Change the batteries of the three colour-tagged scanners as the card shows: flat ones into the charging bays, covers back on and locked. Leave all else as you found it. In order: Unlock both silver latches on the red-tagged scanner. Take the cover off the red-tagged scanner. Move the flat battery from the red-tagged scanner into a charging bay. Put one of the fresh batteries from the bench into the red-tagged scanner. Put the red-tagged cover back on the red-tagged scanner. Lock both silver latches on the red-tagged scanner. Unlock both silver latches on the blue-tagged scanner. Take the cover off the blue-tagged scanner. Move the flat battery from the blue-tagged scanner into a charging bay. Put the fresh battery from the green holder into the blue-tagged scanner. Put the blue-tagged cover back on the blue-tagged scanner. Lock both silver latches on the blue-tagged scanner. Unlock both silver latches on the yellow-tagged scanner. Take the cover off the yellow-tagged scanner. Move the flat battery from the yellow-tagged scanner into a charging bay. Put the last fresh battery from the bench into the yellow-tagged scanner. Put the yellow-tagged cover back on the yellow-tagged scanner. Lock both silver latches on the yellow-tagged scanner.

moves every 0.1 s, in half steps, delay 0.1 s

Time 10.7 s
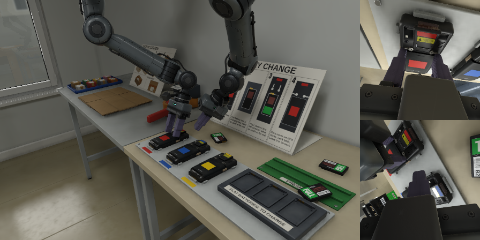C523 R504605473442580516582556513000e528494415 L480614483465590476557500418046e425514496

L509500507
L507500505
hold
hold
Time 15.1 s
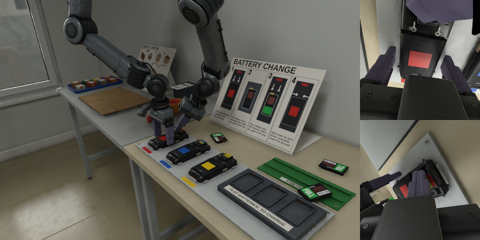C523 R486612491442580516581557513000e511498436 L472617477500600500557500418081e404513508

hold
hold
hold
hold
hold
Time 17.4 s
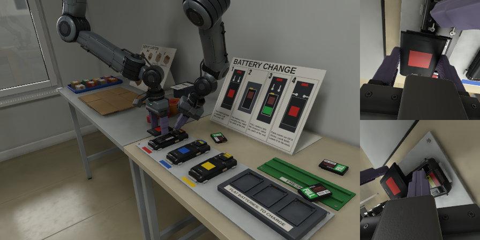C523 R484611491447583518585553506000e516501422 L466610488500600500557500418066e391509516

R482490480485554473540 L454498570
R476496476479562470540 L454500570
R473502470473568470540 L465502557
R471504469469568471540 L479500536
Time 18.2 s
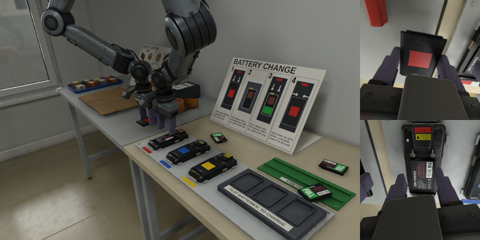C523 R475610479496600507567508426058e500512402 L455609506500600500557500418066e381504518

R495502492492510497500
hold
R498500502500500500500
hold
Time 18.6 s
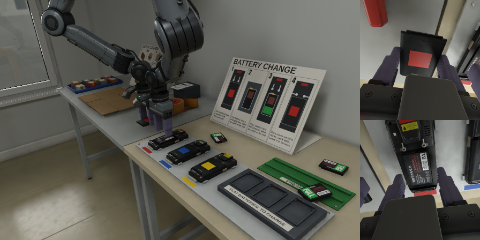C523 R473610477500600500558500418058e495513403 L455609507500600500557500418066e381504518

hold
R500502500
R500506500
R500512500
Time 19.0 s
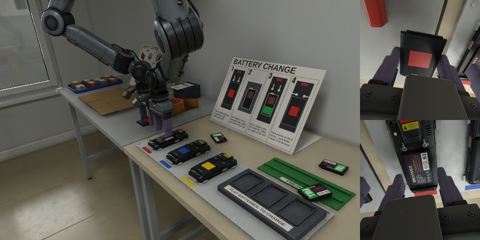C523 R473611477500600500557500418058e495513403 L455609506500600500557500418066e381504518

R500520502
R500524502e504496520
R500526502
R502520502
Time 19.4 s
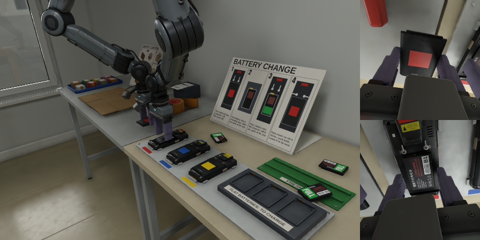C523 R473615478500600500558500418058e495513406 L455609507500600500557500418066e381504518

R498512500
R500506500
R500502500
hold
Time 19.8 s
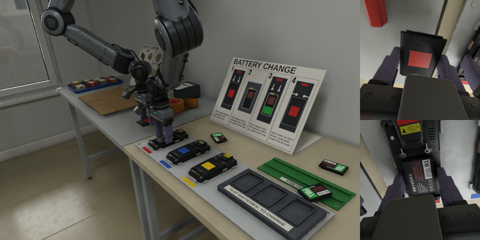C523 R473617478500600500558500418058e495512408 L455609507500600500557500418066e381504518

R500500498500500500477
hold
hold
hold
hold
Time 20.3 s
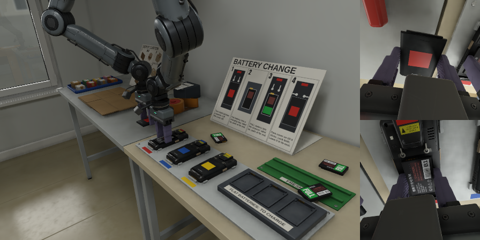C523 R473617478500600500558500418046e495512408 L455609506500600500557500418066e381504518

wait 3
R500496500
R500492500
R500482500
R500474500
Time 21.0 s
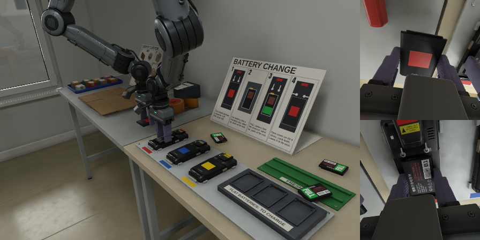C523 R473616478500600500558500418045e495513407 L455609507500600500557500418066e381504518

R505470493
R514470483
R532478459
R548488437
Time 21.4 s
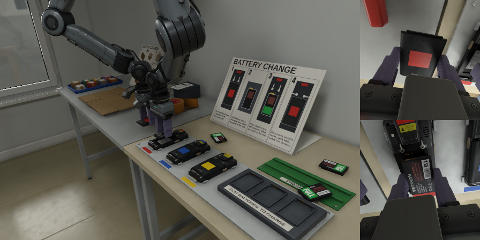C523 R475609475500600500558500418045e497512399 L455609507500600500557500418066e381504518

R559498420e540484430
R565500416e544476428
R568500413e539472426
R568500411e535468426
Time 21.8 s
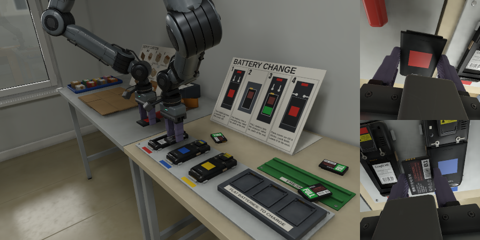C523 R486609460500600500558500418045e504509387 L455609506500600500557500418066e381504518

R566500412e534466429
R566500412e530462433
R568500411e528458435
R568500411e525456440
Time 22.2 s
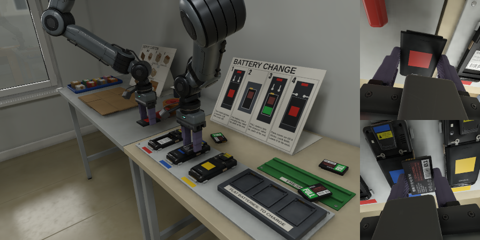C523 R501609440500600500558500418045e511501371 L455609507500600500557500418066e381504518

R568500411e521458444
R568500411e517458448
R566500412e516458454
R564500414e514458459
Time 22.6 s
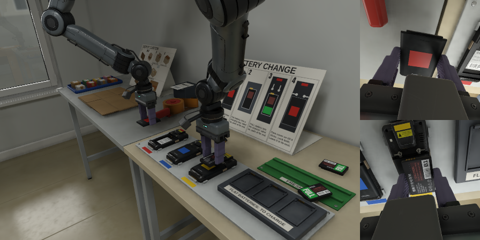C523 R517609418500600500558500418045e516490356 L455609506500600500557500418066e381504518

R561502420e511464465
R556502429e508470473
R538502450
R520502474500502498500
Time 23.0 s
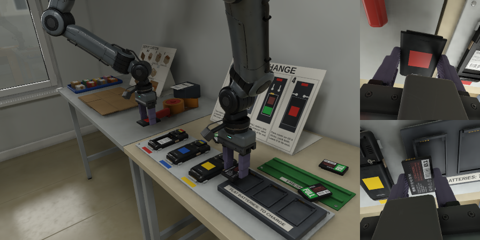C523 R529609403500600500558500418045e518484350 L455609506500600500557500418066e381504518

hold
R500500498
hold
hold
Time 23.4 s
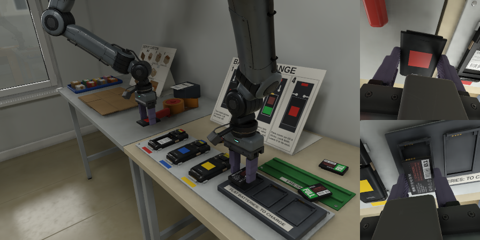C523 R531609399501600500557500418045e518483349 L455609507500600500557500418066e381504518

hold
R507500505501498492500
R513502509503498484500
R515508511502500482500
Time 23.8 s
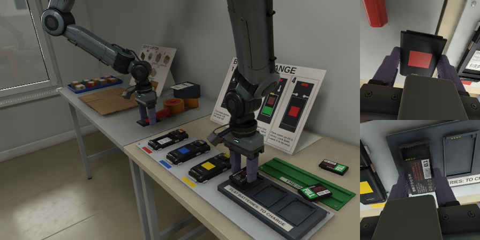C523 R533610400506600501558497418045e517483349 L455609507500600500557500418066e381504518

R515512509502500482500
R511514507501500488500
R504514502
R500510500
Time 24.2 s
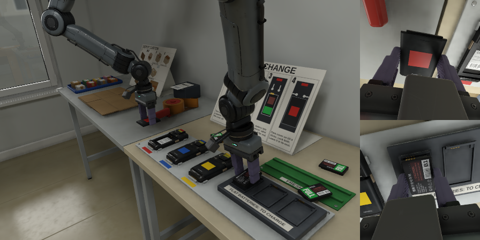C523 R535612402515599502557493418045e516484349 L455609506500600500557500418066e381504518

hold
R496502500
R494502503
R496504500499500508500
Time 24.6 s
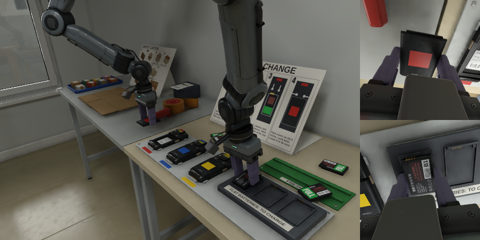C523 R534613402515599502557493418045e515485350 L455609506500600500557500418066e381504518

R500506500497500516500
R502508500498500518500
R502508500497500516500
R502506500499500510500
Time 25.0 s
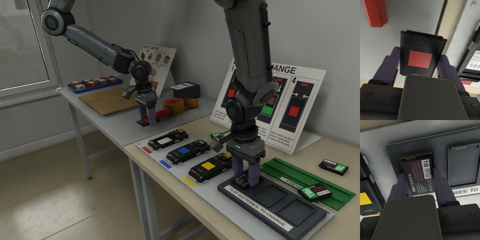C523 R534615402504600500557498418045e517487353 L455609506500600500557500418066e381504518

R502506500
R500504498500500500500
hold
hold
R500504498500500498510
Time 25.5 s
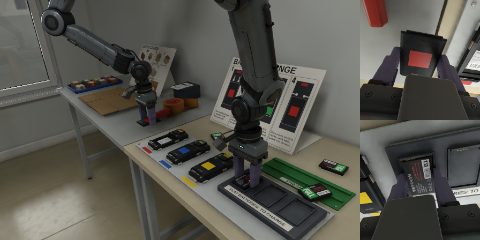C523 R534615402500600500557500418045e518487354 L455609506500600500557500418066e381504518

R500502498500500498512
hold
hold
L500500500
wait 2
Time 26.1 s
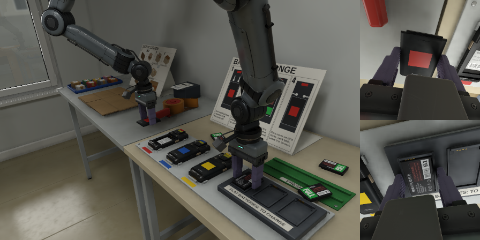C523 R534615401500600500557500418057e518487354 L455609506500600500557500418066e381504518

hold
R500498500
R500494500
R500486500
R500480502500502500500
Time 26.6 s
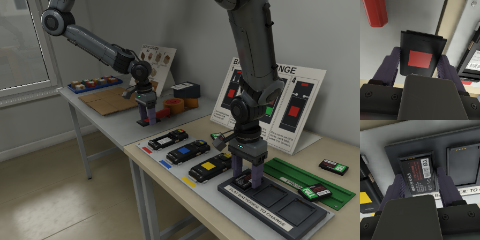C523 R534614401501600500558500418057e518486353 L455609507500600500557500418066e381504518

R501476508500506500500
R498478520500514500507
R494484549500534500500e503512516
R491492575500552502500
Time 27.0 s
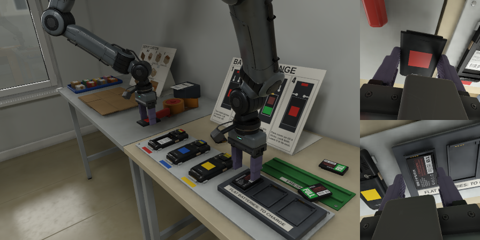C523 R534609404501600500550499413057e518485352 L455609506500600500557500418066e381504518

R489498595500564500500
R487500602500572500500
R485500604500572500500
R487500604500572500500
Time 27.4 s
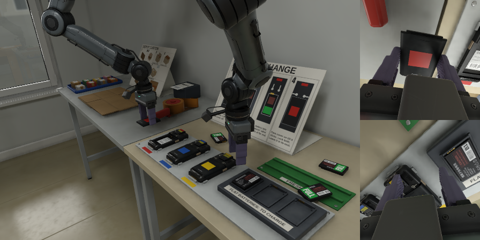C523 R532609425500600500502500400064e516494362 L455609507500600500557500418066e381504518

R487500604500574500500e473546575
R488500606500574500500e471542579
R490500607500574500500e451544583
R488500606502572500500e423548583
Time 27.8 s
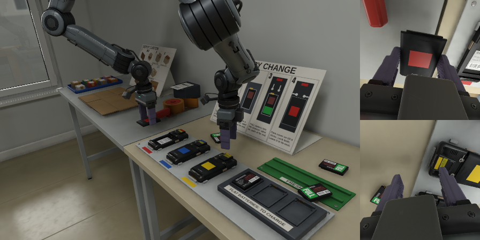C523 R530609449500600500448500414064e510505378 L455609507500600500557500418066e381504518

R485500604500572500500e411542584
R485504600500572500500e420530590
R489506595500568498500e438516586
R491508581500560498500e461504578
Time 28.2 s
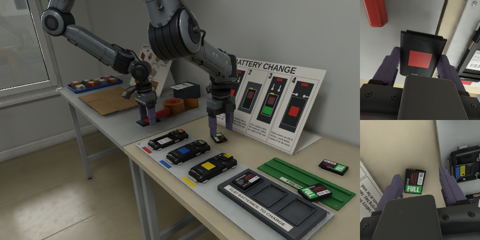C523 R526610474499600500408499460064e490514403 L455609507500600500557500418066e381504518

R495508555500540498500e483498556
R501506530500520496500e493496533
R503506510500508496500e493498515
Re494500505
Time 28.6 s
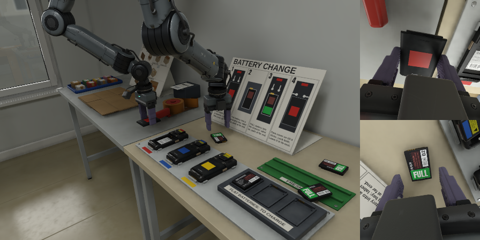C523 R526611482500600500402500479064e488514412 L455609506500600500557500418066e381504518

R500502500
hold
hold
hold
R502504498
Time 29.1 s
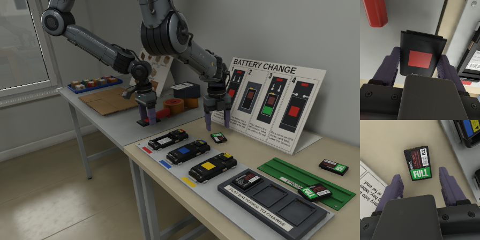C523 R526611482500600500402500479064e487514412 L455609507500600500557500418066e381504518

R504510496
R503520494
R502530496
R500536498
